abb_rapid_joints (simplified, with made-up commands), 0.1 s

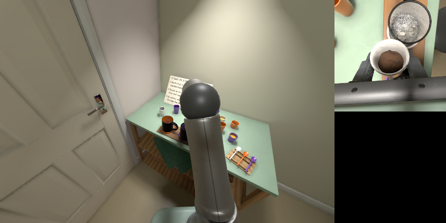R joints -20 30 -28 95 -10 66 -67, 536 -89 146, -17 -37 -91, -91 41 0, 50. Torso joints 424. Camera 18 147 668, 78 -2 -63, -3 -100 0
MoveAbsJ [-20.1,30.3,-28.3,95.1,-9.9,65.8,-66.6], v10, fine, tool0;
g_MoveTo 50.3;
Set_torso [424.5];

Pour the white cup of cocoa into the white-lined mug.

MoveAbsJ [-16.8,24.3,-27.0,101.0,-4.2,62.2,-68.3], v300, fine, tool0;
g_MoveTo 40.3;
